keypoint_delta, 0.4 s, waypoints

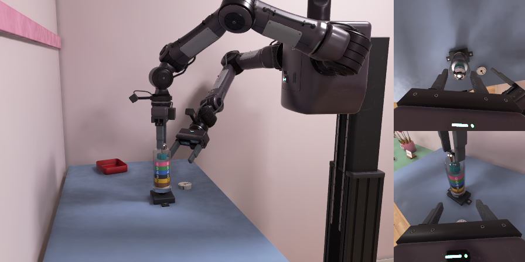R -56 333 1278, -44 58 -68, -84 0 54, 80. L -112 259 1181, 0 100 0, 5 0 100, 54. Base. Camera 452, 0 18 98, 100 -1 0

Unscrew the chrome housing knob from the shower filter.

R500500500 L501504500498500500501500500 B500500500
